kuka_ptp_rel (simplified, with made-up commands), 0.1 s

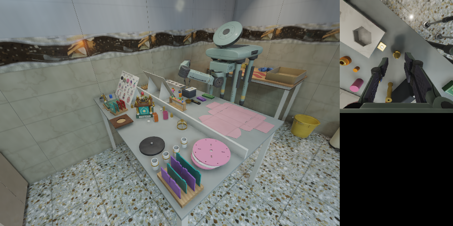R joints 20 109 78 122 68 89 0, 262 -386 81, 0 0 -100, -59 81 0, 39. Torso joints 575. Base. Camera 1433 839 663, -51 -70 -51, -79 61 -4

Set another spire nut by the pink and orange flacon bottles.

PTP_REL {A1 -0.03, A2 -0.82, A3 1.65, A4 0.97, A5 1.56, A6 -1.19, A7 -0.38}
